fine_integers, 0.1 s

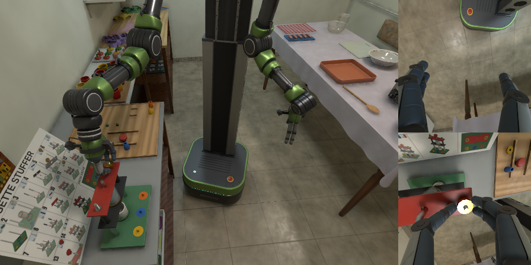R 708 -247 232, -18 -6 -98, -93 -30 19, 27, tips 0 -23 146, 12 20 147, -12 22 147. L 170 390 24, 0 0 -100, -100 0 0, 126, tips 0 75 145, 12 -74 147, -12 -74 147. Base. Camera 1054 168 809, -68 -20 -70, -26 97 -2
70820,-24653,23209,24083,-17574,-1707,2720,0,-2316,14570,1151,2041,14676,-1152,2188,14702,17022,38998,2406,22245,-22177,33,12610,0,7518,14543,1151,-7408,14653,-1152,-7408,14653,0,0,0

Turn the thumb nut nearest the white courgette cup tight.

70750,-24609,23322,27864,-9932,-982,3109,0,-2513,14574,1151,2220,14678,-1151,2406,14710,17035,39012,2396,22248,-22180,46,12610,0,7520,14542,1152,-7410,14652,-1152,-7410,14652,13,1,-1
